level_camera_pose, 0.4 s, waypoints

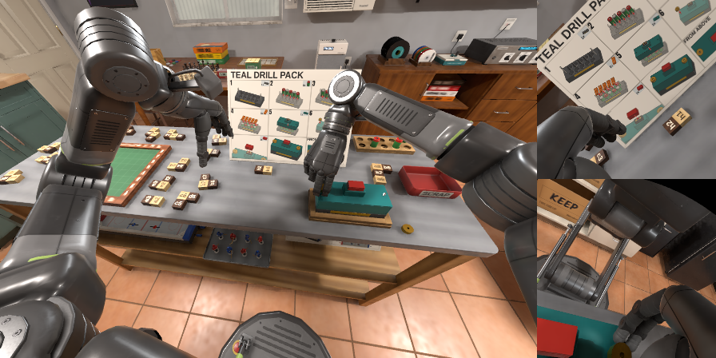R 129 357 301, 0 100 1, -48 1 -88, 20, tips 17 29 125, 24 63 124, 7 64 125, -10 43 56, -22 42 51. L -130 247 340, 0 100 -1, -31 -1 -95, 96, tips 15 12 123, 21 -106 124, 4 -106 125, -13 -107 122, -28 -104 102. Base. Head 18 40. Camera 414, -3 73 68, 100 4 0
R532589325500600501452501412020t500500500i500500500m500500500r500500500l500500500 L467562335500600499469499405096t500500500i500500500m500500500r500500500l500500500 B500500500 E500500

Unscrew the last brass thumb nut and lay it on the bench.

R531589325500600500439500420031t498493499i500506500m500506500r500498503l500499502
